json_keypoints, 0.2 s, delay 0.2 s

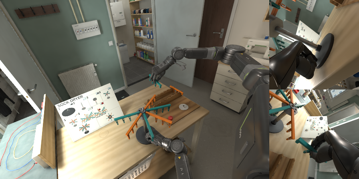R 530 -302 309, 36 -7 -93, 52 84 14, 7, tips 15 36 124, 23 58 125, 6 59 124, -10 43 56, -22 42 51. L 459 -29 20, 63 23 -74, -75 41 -52, 0, tips 21 -44 80, 17 -51 125, 6 -43 75, -10 -40 66, -22 -38 60. Base. Camera 168 351 758, 55 -62 -56, -81 -57 -15
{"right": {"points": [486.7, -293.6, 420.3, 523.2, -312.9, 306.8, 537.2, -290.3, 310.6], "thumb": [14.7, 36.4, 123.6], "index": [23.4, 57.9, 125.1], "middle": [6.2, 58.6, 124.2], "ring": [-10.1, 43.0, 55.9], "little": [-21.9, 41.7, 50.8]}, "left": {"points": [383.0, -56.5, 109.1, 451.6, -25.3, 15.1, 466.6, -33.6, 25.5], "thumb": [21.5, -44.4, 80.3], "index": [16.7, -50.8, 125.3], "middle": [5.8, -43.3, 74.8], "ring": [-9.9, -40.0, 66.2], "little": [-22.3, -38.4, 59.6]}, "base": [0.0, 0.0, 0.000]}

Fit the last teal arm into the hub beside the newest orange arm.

{"right": {"points": [499.2, -184.7, 417.8, 543.0, -204.9, 307.4, 554.7, -189.1, 311.0], "thumb": [16.7, 53.4, 117.6], "index": [21.8, 49.2, 121.8], "middle": [5.8, 51.3, 121.0], "ring": [-10.1, 42.5, 56.2], "little": [-21.4, 41.5, 51.0]}, "left": {"points": [383.5, -55.5, 101.7, 450.4, -23.7, 6.7, 465.6, -32.0, 16.7], "thumb": [21.4, -44.5, 80.4], "index": [17.7, -47.5, 123.2], "middle": [5.7, -43.3, 75.6], "ring": [-10.1, -40.2, 65.9], "little": [-22.3, -38.4, 59.5]}, "base": [0.0, -0.1, 0.000]}
